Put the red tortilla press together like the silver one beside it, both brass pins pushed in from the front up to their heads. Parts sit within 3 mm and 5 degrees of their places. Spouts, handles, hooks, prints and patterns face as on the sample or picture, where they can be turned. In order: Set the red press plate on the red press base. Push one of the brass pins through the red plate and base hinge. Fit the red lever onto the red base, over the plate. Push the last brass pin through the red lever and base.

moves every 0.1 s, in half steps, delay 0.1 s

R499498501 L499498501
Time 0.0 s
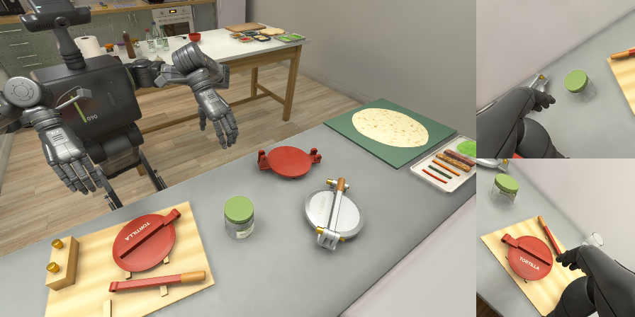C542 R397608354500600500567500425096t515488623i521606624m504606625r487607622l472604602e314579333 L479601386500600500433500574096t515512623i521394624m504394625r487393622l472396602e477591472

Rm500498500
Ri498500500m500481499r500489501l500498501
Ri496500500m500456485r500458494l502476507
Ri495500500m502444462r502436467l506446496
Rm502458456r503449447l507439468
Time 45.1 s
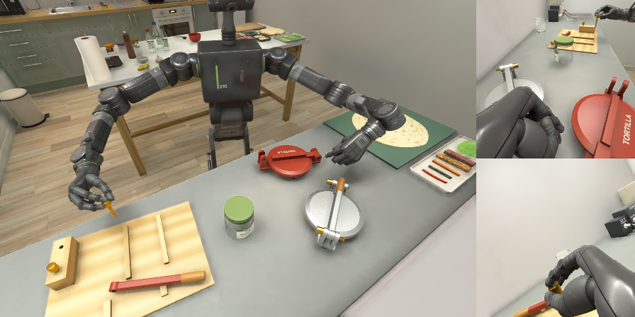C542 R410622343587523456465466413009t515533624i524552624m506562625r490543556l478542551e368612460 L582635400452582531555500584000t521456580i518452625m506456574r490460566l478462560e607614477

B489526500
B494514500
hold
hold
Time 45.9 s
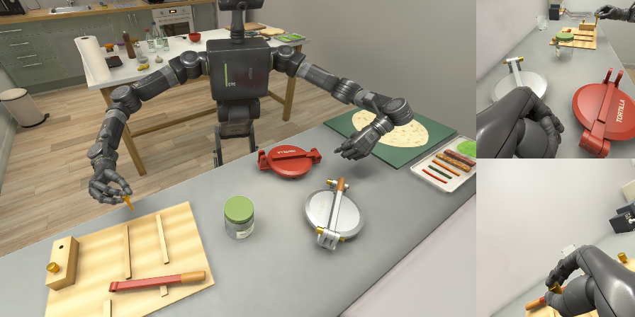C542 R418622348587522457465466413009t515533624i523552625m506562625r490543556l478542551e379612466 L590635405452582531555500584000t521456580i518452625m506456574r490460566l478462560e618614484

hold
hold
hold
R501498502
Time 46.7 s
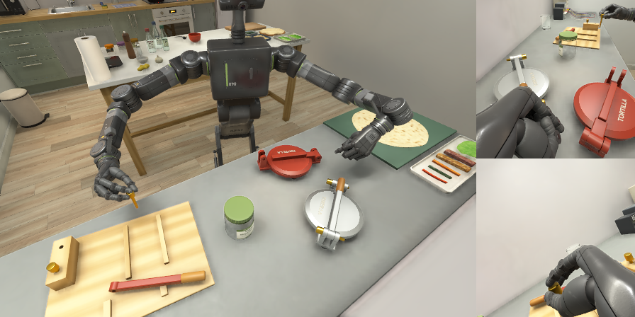C542 R424622352588525461472461412009t515533624i523552625m506562625r490543556l478542551e379612468 L591637406450582528548500588000t521456580i518452625m506456574r490460566l478462560e621616488

R576494553481478520500 L512528517500468500500
R581494556481476520500t499509497i500499500m500492496 L513528515500468500500
R583496557480474522500t499511497 L511526515500470500500
R582496554480474522500t499512496i500498499m500491496 L507522512498476501500
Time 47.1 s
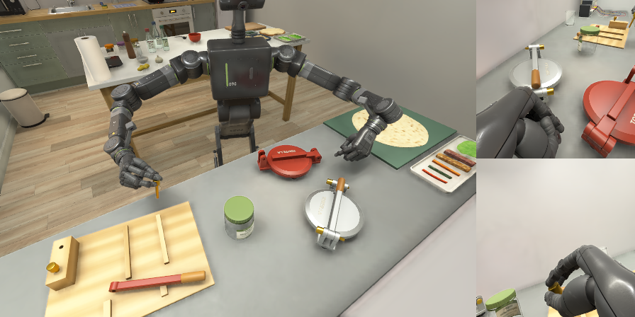C542 R441622363590534472494446416009t515534624i523552625m506562625r490543556l478542551e377613470 L593643409445582516527499596000t521456580i518452625m506456574r490460566l478462560e626619500

R582496554480474522500 L504514509498484501500
R581496556481474520500t499510497i500499500m500492497 L503508507500490500500
R579496556481476520500t499508498i500500501m500493497
R581496556481476520500t499509497m500492496
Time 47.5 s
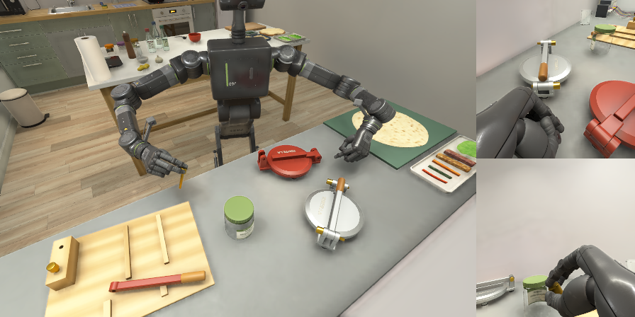C542 R456622374588544481516436425008t515534624i523552625m506562625r490543556l478542551e377612470 L594645410444582510518500598000t521456580i518452625m506456574r490460566l478462560e628619505

R583498557480476522500t499508498m500493497
R582498554478476522500i500500499
R581500556481474520500
R583502559481474520500 L500498502
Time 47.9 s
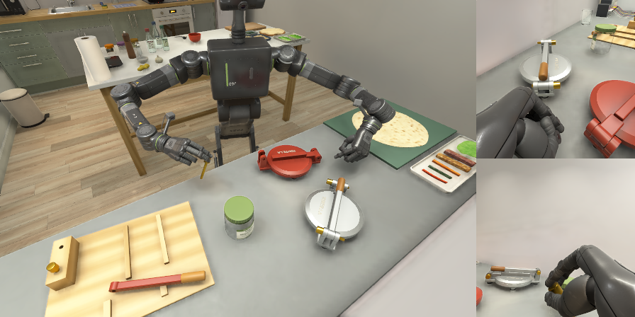C542 R476623388582557490542430442009t514533625i523552625m506562625r490543556l478542551e379610466 L594646410444582511519500598000t521456580i518452625m506456574r490460566l478462560e628619505

R583502557480476522500t500510497
R581502556480476522500
R581500556481476520500i500499500m500492497
R583502559481476520500t500511497
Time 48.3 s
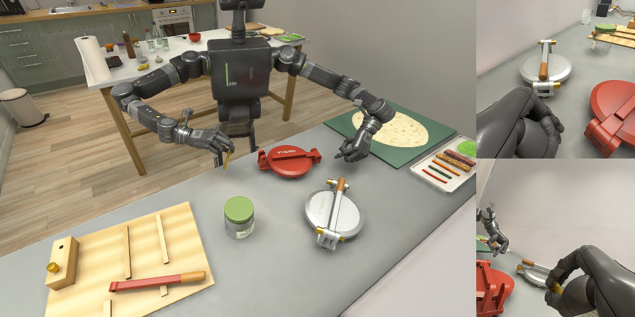C542 R492624398574567495560431459009t515534624i523552625m506562625r490543556l478542551e383607461 L594646410444582511519500598000t521456580i518452625m506456574r490460566l478462560e628619505

R583504559480476522500t499510497
R583504559480476522500t499511496m500491496
R583504559481478520500t500512496i499498499m500490496
R584506561481478518500
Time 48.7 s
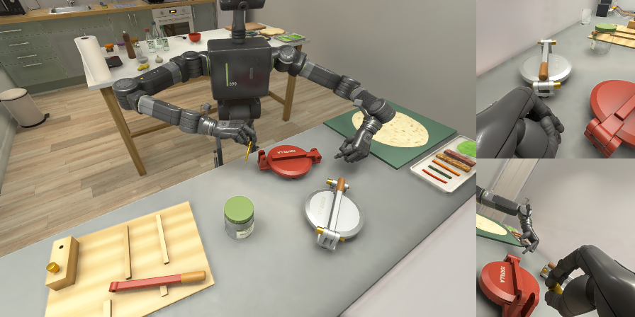C542 R512626412562579497577439484008t515534624i523552625m506562625r490543556l478542551e394596449 L594646410444582511519500598000t521456580i518452625m506456574r490460566l478462560e628619505

R586508562483478519500
R586510562483480519500i500499500
R588510562484480517500
R588510564484480515500
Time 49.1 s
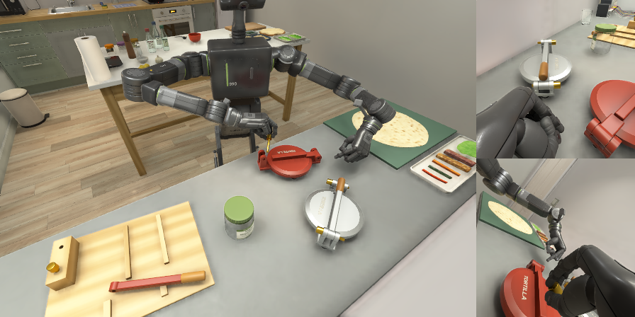C542 R531629425551586496586449504008t515534624i523552625m506562625r490543556l478542551e412581439 L594646410444582511519500598000t521456580i518452625m506456574r490460566l478462560e628619505

R588512564486482515500
R590512564486482517500
R590514564484482517500
R586516562484482515500
